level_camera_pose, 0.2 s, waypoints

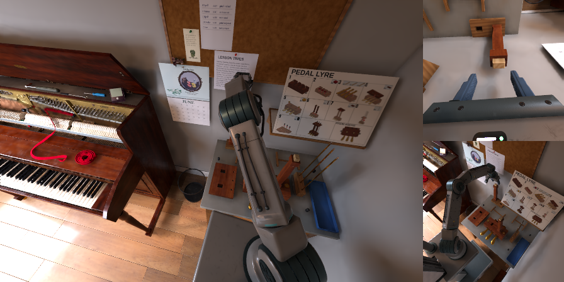R 162 555 723, 10 94 31, -98 4 18, 66. Base. Camera 920, 0 76 65, 100 0 0
R540639431510594531402504518066 B500500500

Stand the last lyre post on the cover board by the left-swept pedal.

R539642433508594533402501522066
